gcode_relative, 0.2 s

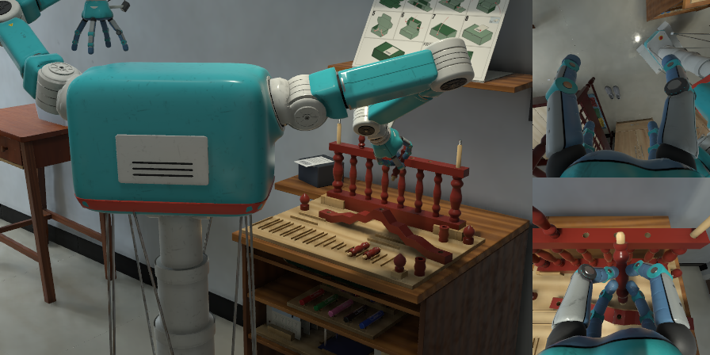R 370 -516 220, 62 -43 -66, -79 -31 -54, 19, tips 0 -14 121, 17 0 121, 0 19 122, -15 0 122. L 439 312 505, 0 0 -100, 0 -100 0, 126, tips 0 73 123, 73 0 123, 0 -73 123, -73 0 123. Base. Camera -1501 -368 746, 95 11 -30, 11 -99 -1

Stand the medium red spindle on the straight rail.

T1 G91 G1 X26.4 Y-1.7 Z18.1 A-5.1 B-6.7 C0.3 S3.9
